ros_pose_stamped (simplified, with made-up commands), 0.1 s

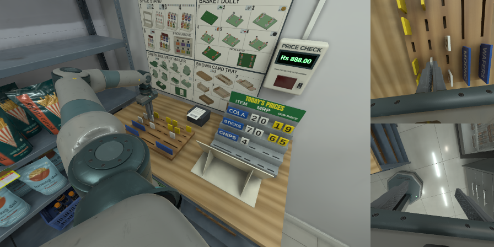R 457 -390 351, 0 0 -100, 0 -100 0, 128. L 312 820 63, 0 0 -100, -91 -42 0, 5. Base. Head 57 41. Camera 99 73 638, 41 64 -65, 84 -54 0
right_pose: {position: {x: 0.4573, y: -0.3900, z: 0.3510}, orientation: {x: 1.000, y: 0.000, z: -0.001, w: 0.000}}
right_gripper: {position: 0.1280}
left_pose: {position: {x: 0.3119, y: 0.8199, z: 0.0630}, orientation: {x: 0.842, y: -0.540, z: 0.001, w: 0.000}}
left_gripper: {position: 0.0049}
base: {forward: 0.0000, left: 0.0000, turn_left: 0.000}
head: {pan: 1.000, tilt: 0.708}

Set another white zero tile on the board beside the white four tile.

right_pose: {position: {x: 0.4571, y: -0.3902, z: 0.3510}, orientation: {x: 1.000, y: 0.000, z: -0.001, w: -0.001}}
left_pose: {position: {x: 0.3171, y: 0.8113, z: 0.1037}, orientation: {x: 0.849, y: -0.529, z: -0.001, w: 0.000}}
left_gripper: {position: 0.0000}
base: {forward: 0.0000, left: -0.0001, turn_left: 0.000}
